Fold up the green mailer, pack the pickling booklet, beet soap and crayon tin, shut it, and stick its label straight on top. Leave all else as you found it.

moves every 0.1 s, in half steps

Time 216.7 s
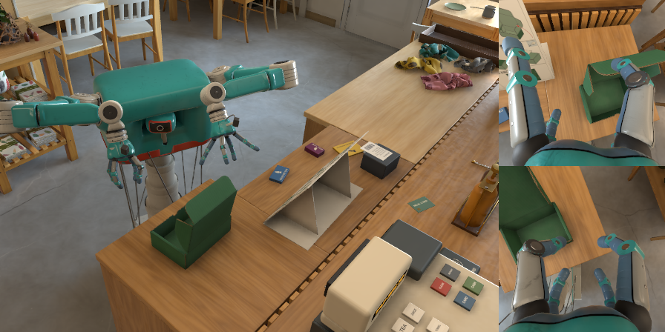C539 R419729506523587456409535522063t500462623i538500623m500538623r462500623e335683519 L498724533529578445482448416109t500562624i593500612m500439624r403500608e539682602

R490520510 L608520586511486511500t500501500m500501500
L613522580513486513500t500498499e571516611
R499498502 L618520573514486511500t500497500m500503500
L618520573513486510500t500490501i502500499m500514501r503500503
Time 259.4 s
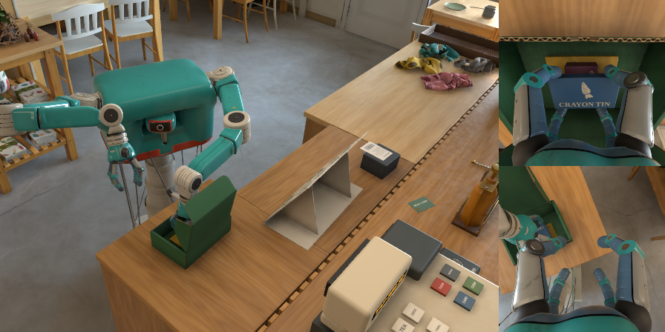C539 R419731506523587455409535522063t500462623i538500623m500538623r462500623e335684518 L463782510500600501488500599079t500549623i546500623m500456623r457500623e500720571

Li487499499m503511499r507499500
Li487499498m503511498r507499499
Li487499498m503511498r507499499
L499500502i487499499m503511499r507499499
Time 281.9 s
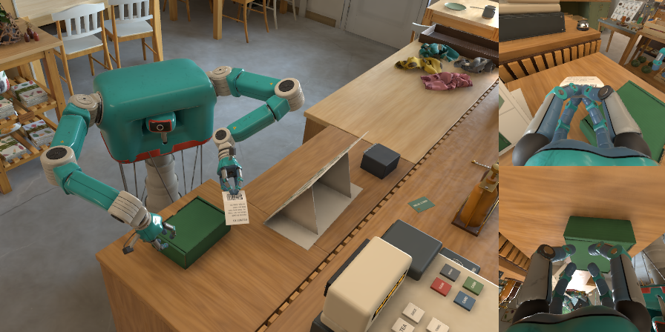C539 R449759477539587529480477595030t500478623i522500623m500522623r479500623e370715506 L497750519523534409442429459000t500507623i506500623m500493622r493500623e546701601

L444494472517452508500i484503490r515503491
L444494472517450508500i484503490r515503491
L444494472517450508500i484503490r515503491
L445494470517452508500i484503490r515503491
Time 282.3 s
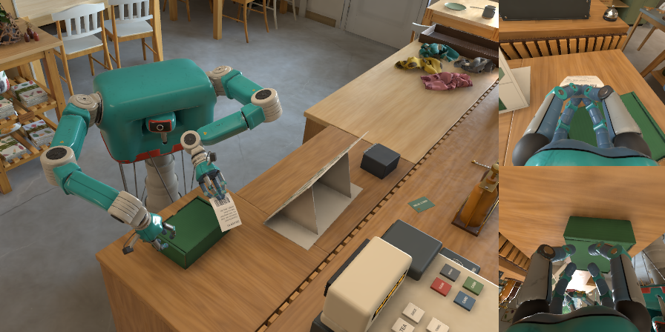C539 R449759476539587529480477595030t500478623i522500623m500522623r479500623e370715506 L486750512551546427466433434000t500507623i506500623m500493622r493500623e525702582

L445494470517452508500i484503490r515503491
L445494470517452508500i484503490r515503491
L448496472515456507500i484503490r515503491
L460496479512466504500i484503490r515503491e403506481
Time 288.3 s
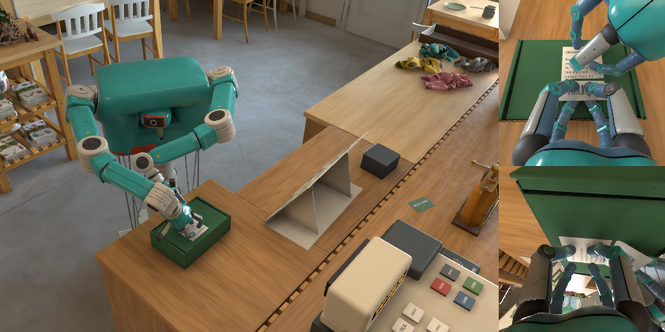C539 R467771500539587529480478595029t500479623i519500622m500522623r478500623e388722528 L454772513558567453492447415016t500515623i515500623m500485623r486500622e486718570

Ri515500505 L494492501t500503500i503500500m500497500r489500502
L489488504t500502500r490500503
Ri515500504 L484484508r491500503
Rt500497501i516500504 L486482512r500500501
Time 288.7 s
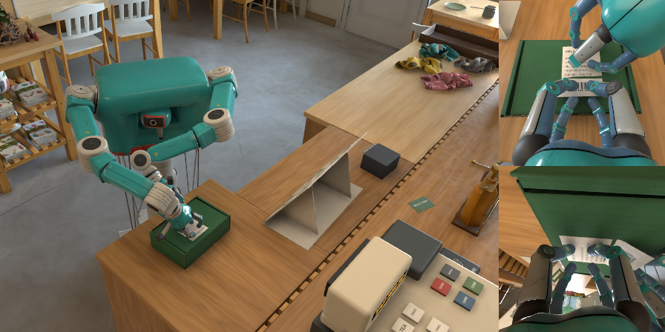C539 R467771500539587529480478595031t500478624i520500623m500522623r478500623e388722528 L452770514558567453492447415021t500517623i517500623m500483623r477500624e485717570

L490478510502500501500r505500499
L492476507505498504500
Rt500498500i517500504 L504482498507498508500r504500499
L517492488509496512500
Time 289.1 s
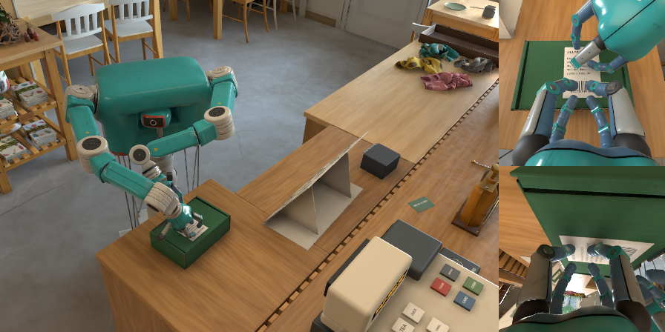C539 R467771500539587529480478595031t500478623i520500622m500522623r478500623e388722528 L452767515555571456495450414021t500517623i517500623m500483623r482500623e485715570

L521506483509496512500
Ri518500505 L515520487
L508530493
Ri519500505 L504530498
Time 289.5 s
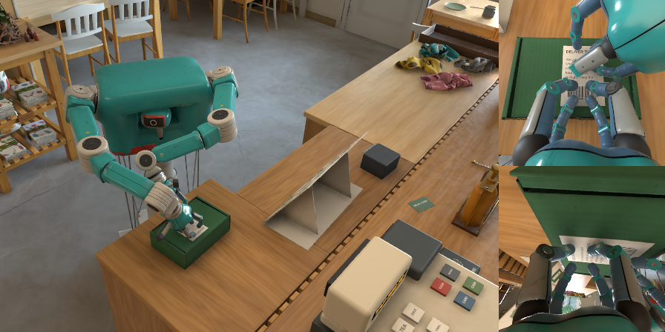C539 R467771500539587529480478595031t500477623i520500622m500522623r478500623e388722528 L454772512553574459498452412021t500517623i517500623m500483623r482500623e488717570

Rt500499501 L500522500
hold
Ri520500505
hold
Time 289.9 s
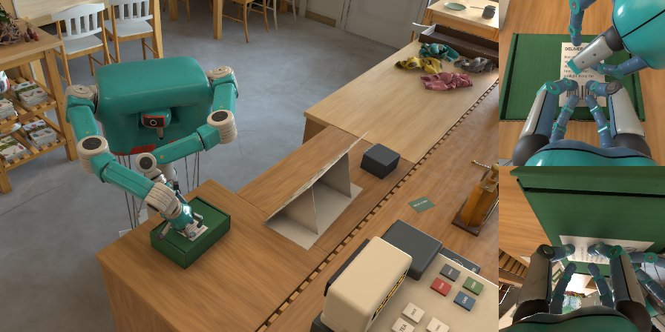C539 R467771500539587529480478595031t500478624i520500622m500522623r478500623e388722528 L454773512553574459498452412019t500517623i517500623m500485622r484500622e487719570

R499510502 Lm500497501r498500501
Ri521500505 Lm500497502
hold
R499500502t500490500i531500503m500508500r491500500 L502492501t500508500i508500500m500487502r488500501
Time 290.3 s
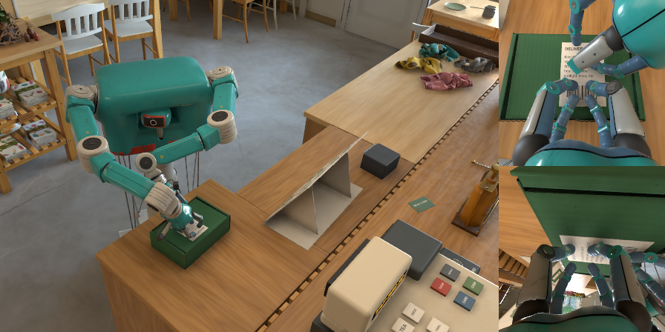C539 R467771500539587529480478595031t500477624i521500623m500522623r478500623e388722528 L454773512553574459498452412019t500517623i517500623m500485622r484500622e487719570

R499480502t500481499i540500500m500515500r485500500 L502472501t500517500i517500500m500475501r477500501
R494458495t500485499i542500499 L505450506t500518500i519500500m500470499r474500500
R485444486t500493499i534500496 L511438516m500484499r486500500
R480440480t500501500i505500498 L517440523m500496500r496500500e532456504
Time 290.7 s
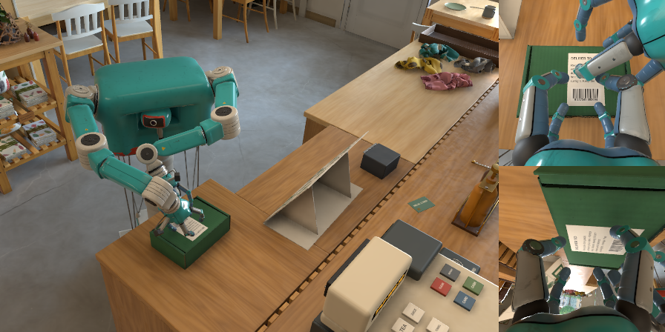C539 R466762498539587529480477595061t500462623i561500622m500536623r465500623e388718528 L456763514553574459498452412063t500535623i535500623m500459623r461500623e490714570

R477446474t500502500i483500500 L522448530m500503500e532448504
R479462478i477500501 L518464526m500504500r502500500e525458507
Ri482500501 L513482515e516478505
R488498493i490500500m500497500
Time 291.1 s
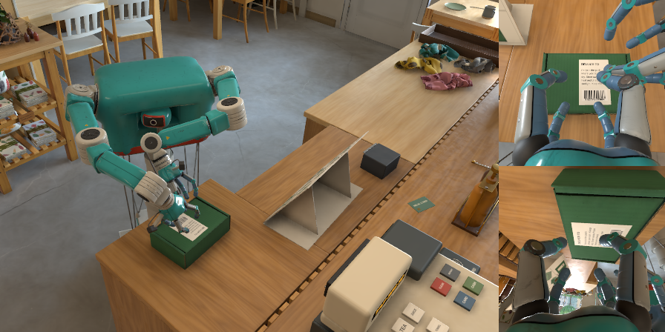C539 R463756495539587529480477595061t500463623i540500623m500537623r464500623e389713529 L459757518553574459498452412061t500537623i537500623m500463623r463500623e495705572

hold
R499498502500498500500 L499500502500500500500
hold
R500496503
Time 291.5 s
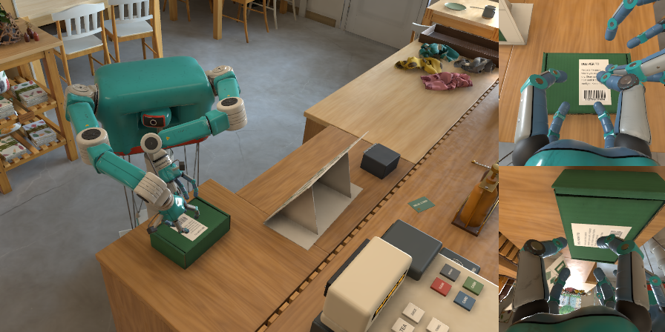C539 R462757494539587530479477595060t500463623i537500623m500536623r464500623e389713529 L459758518553574459498452412060t500537623i537500623m500463623r463500623e495705572

hold
hold
R472486491 L519484525e524470508
R443474479 L542472547e547440518
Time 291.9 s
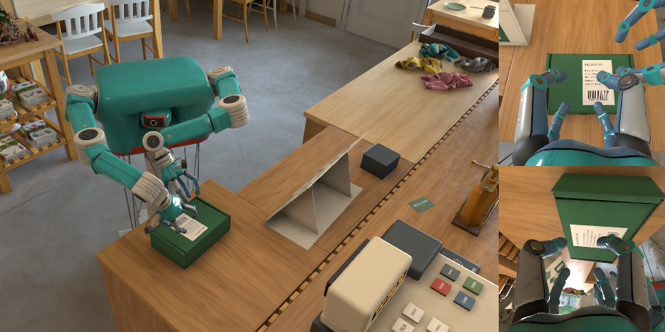C539 R459755493538588529479477595060t500463623i537500623m500536623r464500623e387713528 L462756521553574458498452412060t500537623i537500623m500463623r463500623e497703572

R420466469 L557462564e562430528
R413462465 L562458573e566430536
R405460462 L568458578e571432545
R407460463 L568458578e572444548
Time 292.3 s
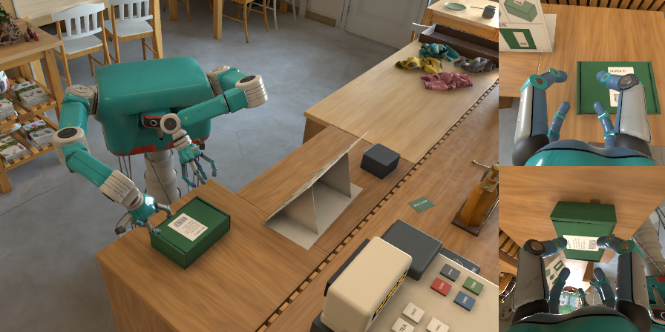C539 R440747484539587529479477595060t500463623i537500623m500536623r464500623e374710524 L476748537553574458498452412060t500537623i537500623m500463623r463500623e511688580

R418464469 L560462569
R434470474 L548468555e551466542
R461482485 L528482532e526474528
L509492512
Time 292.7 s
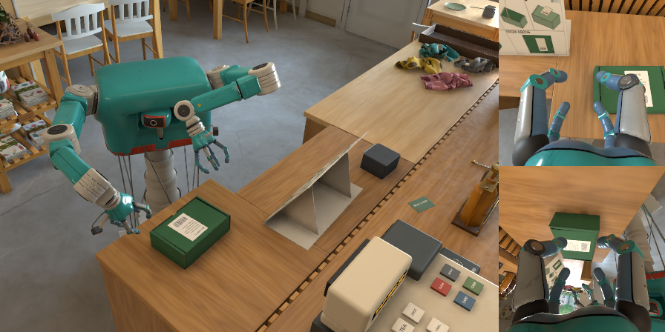C539 R429743479539587529479477595060t500463623i537500623m500536623r464500623e367707523 L484743546553574458498452412060t500537623i537500623m500463623r463500623e522680589

L500496503
hold
hold
hold
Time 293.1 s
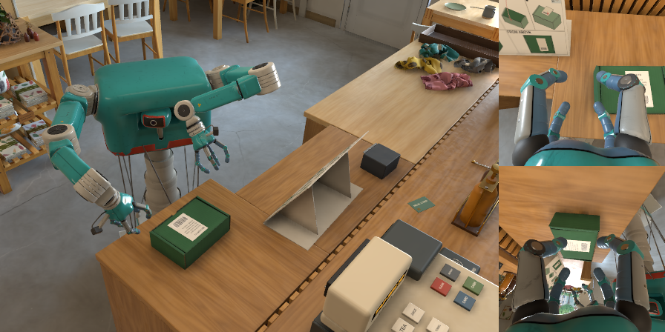C539 R429743479539587529479477595060t500463623i537500623m500536623r464500623e367707523 L484743546553574459498452412060t500537623i537500623m500463623r463500623e522680589

hold
hold
hold
hold
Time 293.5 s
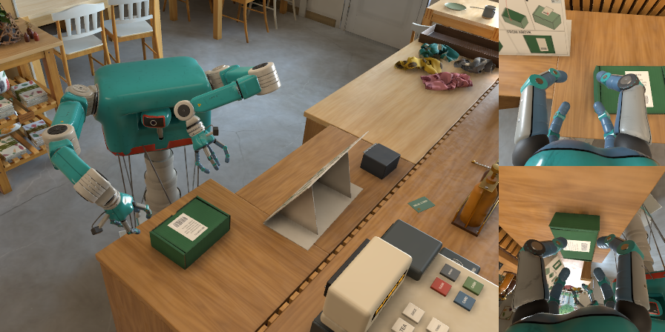C539 R429743479538587529479477595060t500463623i537500623m500536623r464500623e367707523 L484743546553574459498452412060t500537623i537500623m500463623r463500623e522680589

hold
hold
hold
hold
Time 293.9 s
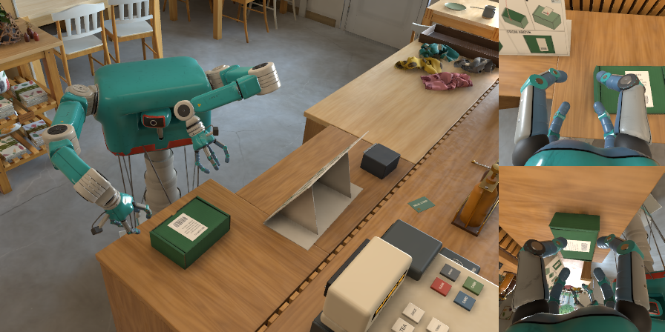C539 R429743479538587529479477595060t500463623i537500623m500536623r464500623e367707523 L484743546553574459498452412060t500537623i537500623m500463623r463500623e522680589

hold
hold
hold
hold
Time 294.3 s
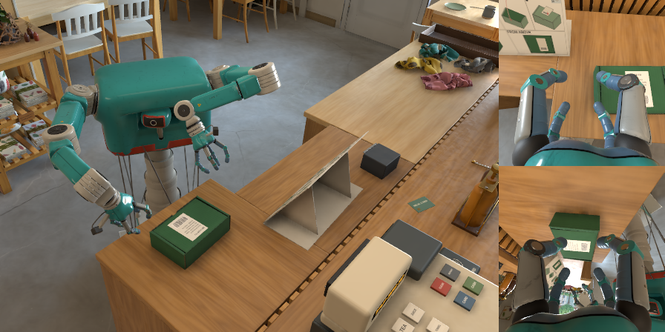C539 R429743479538587529479477595060t500463623i537500623m500536623r464500623e367707523 L484743546553574459498452412060t500537623i537500623m500463623r463500623e522680589

done
